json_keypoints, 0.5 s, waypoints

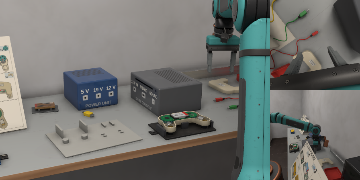R 701 -311 112, 0 1 -100, 30 95 1, 72. Camera -591 572 542, 87 -37 -32, -39 -92 1
{"arm": {"points": [701.8, -312.1, 231.6, 687.5, -355.0, 111.3, 715.4, -267.1, 112.0]}}

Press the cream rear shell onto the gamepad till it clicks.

{"arm": {"points": [782.8, -374.1, 169.9, 784.3, -420.3, 49.8, 782.4, -327.5, 49.9]}}
